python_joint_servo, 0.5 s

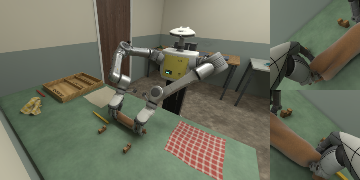R joints 100 41 -110 66 -90 40 -131, 796 -118 864, 0 0 -100, 100 7 0, 3, tips 18 44 133, 24 63 135, 6 63 135, -11 59 132. L joints 104 36 -119 85 69 -36 83, 800 67 864, -1 0 -100, -99 13 1, 6, tips 18 -47 134, 23 -78 134, 1 -59 139, -13 -67 132. Torso joints 606. Base. Camera 1235 318 1410, -72 -49 -50, -58 82 3
right.servo_j([1.743, 0.718, -1.913, 1.146, -1.576, 0.701, -2.291])
right.gripper.move(0.003)
right.move_thumb(0.018, 0.044, 0.133)
right.move_index(0.024, 0.063, 0.135)
right.move_middle(0.006, 0.063, 0.135)
right.move_ring(-0.011, 0.059, 0.132)
left.servo_j([1.818, 0.631, -2.076, 1.492, 1.204, -0.628, 1.442])
left.gripper.move(0.006)
left.move_thumb(0.018, -0.047, 0.134)
left.move_index(0.023, -0.078, 0.134)
left.move_middle(0.001, -0.059, 0.139)
left.move_ring(-0.013, -0.067, 0.132)
torso.move(0.606)
base.move(0.000, 0.000, 0.000)

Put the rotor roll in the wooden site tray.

right.servo_j([1.770, 0.743, -1.912, 1.191, -1.583, 0.711, -2.277])
right.gripper.move(0.000)
right.move_thumb(0.021, 0.069, 0.121)
right.move_index(0.022, 0.047, 0.129)
right.move_middle(0.006, 0.054, 0.131)
right.move_ring(-0.011, 0.058, 0.132)
left.servo_j([1.845, 0.648, -2.069, 1.528, 1.202, -0.649, 1.458])
left.gripper.move(0.000)
left.move_thumb(0.022, -0.076, 0.119)
left.move_index(0.023, -0.073, 0.133)
left.move_middle(0.005, -0.042, 0.130)
left.move_ring(-0.012, -0.065, 0.131)
